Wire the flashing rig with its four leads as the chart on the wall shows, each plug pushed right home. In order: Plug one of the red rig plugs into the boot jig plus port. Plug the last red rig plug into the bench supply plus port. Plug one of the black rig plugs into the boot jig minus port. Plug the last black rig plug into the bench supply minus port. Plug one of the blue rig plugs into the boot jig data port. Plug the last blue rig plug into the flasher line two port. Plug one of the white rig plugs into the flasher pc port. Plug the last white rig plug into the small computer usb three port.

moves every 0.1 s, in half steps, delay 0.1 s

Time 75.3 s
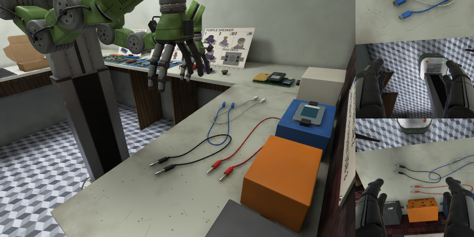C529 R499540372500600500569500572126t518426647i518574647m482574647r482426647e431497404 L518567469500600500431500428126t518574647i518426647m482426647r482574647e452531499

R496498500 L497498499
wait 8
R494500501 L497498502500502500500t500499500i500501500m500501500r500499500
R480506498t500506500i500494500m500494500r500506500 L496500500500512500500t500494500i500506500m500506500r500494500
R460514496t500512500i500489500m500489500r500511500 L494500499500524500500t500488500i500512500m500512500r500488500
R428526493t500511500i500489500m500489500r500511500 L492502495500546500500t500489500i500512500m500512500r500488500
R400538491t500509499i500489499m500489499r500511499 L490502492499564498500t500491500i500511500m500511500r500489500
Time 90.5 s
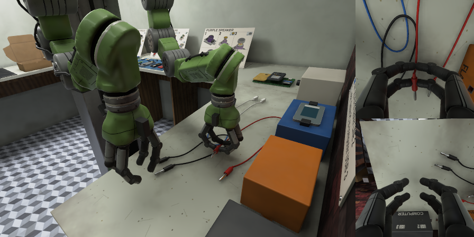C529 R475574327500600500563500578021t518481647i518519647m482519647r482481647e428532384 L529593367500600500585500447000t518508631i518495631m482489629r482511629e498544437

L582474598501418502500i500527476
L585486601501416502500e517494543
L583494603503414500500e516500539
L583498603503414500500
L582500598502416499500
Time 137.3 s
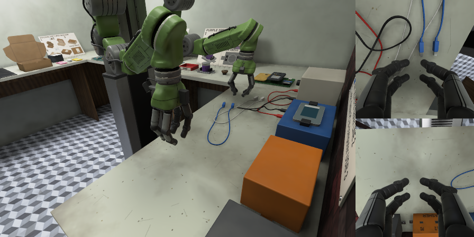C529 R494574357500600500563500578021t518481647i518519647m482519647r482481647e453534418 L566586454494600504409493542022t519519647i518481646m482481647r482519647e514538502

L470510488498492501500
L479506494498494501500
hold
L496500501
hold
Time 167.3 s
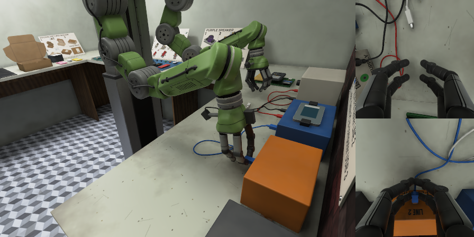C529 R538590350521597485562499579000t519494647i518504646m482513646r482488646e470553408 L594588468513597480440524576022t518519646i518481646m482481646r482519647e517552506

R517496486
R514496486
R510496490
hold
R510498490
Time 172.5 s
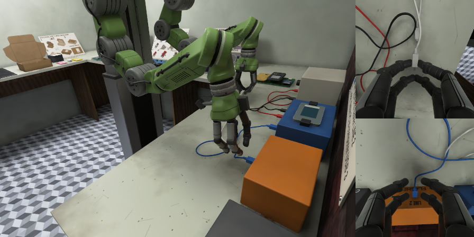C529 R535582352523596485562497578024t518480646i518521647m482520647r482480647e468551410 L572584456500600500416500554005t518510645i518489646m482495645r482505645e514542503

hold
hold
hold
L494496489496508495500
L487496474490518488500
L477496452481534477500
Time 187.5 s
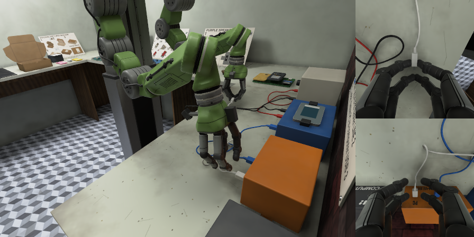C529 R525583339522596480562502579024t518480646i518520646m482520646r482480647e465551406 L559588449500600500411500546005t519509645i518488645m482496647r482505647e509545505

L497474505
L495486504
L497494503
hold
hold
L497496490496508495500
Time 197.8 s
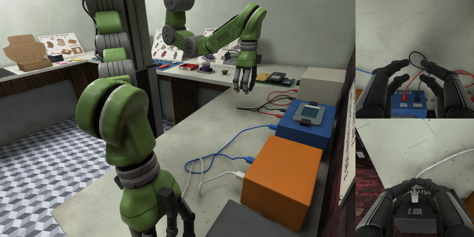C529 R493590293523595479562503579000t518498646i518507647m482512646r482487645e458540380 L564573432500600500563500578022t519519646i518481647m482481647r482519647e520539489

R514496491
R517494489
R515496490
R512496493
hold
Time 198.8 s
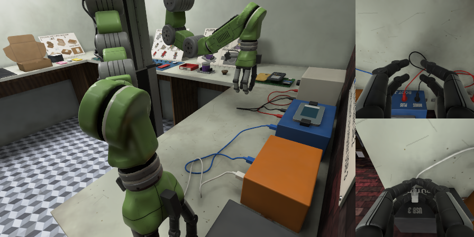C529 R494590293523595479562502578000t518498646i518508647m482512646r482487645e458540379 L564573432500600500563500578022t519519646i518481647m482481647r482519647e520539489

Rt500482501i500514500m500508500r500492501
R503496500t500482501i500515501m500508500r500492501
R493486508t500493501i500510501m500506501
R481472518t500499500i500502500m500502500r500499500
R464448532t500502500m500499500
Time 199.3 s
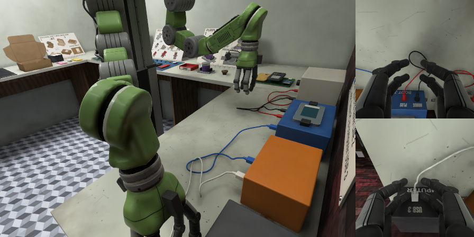C529 R494590292523595479562502579028t518478646i518522646m482521646r482479647e458540379 L564574432500600500563500578022t519519646i518481647m482481647r482519647e520539489

R447428546i500498500m500499500
R434418556i500498500
R431420558
R445436547
R464458532
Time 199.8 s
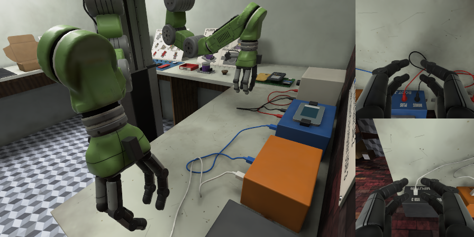C529 R482574302523595478562503578025t518480646i518521646m482520646r482480647e451540388 L564573432500600500563500578022t519519646i518481647m482481647r482519647e520539489

R483478517
hold
hold
hold
R498498504
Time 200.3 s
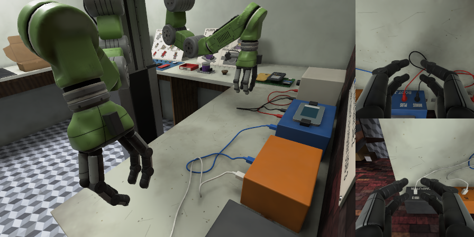C529 R475567308523595479562502578024t518480646i518520646m482520646r482480647e449539390 L564574432500600500563500578022t519519646i518481647m482481647r482519647e520539489

hold
R498496504
R498496504
hold
hold
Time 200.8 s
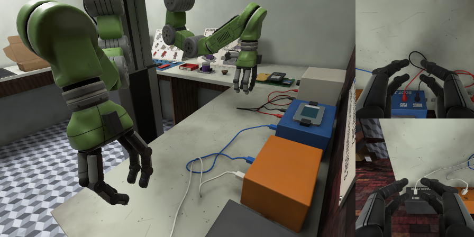C529 R475567308523595479562502578024t518480646i518520646m482520646r482480647e449539390 L564574432500600500563500578022t519519646i518481647m482481647r482519647e520539489

hold
hold
hold
hold
hold
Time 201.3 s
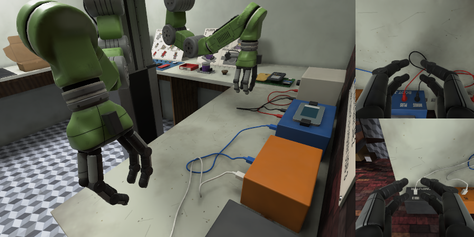C529 R475567308523595479562502578024t518480646i518520646m482520646r482480647e449539390 L564574432500600500563500578022t519519646i518481647m482481647r482519647e520539489

hold
hold
hold
hold
hold
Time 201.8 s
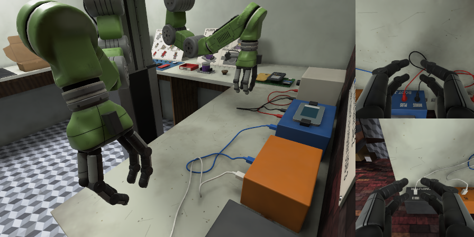C529 R475567308523595479562502578024t518480646i518520646m482520646r482480647e449539390 L564574432500600500563500578022t519519646i518481647m482481647r482519647e520539489

done
